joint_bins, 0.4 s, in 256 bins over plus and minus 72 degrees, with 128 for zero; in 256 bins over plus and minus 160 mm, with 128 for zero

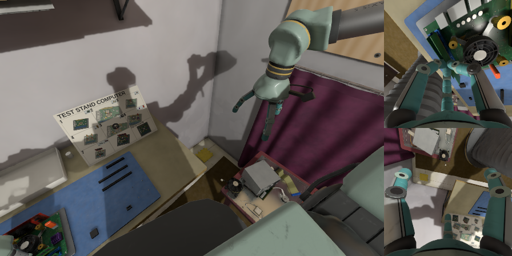R joints -8 125 6 123 -85 81 99, 340 -395 1146, 0 0 -100, 0 100 0, 142, tips 0 -82 147, 71 41 147, -71 41 147. L joints 66 75 -91 113 -123 87 31, 335 402 875, -14 -7 -99, 94 31 -15, 0, tips 0 6 145, 6 -5 146, -4 -5 145. Torso joints 435. Base. Camera 97 -35 1477, 63 -30 -71, -43 -90 0

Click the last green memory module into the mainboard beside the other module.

128 128 128 128 128 128 128 255 128 128 128 128 128 128 128 128 128 124 130 129 124 136 120 123 58 128 128 128 128 128 128 128 128 128 128 128 128 128
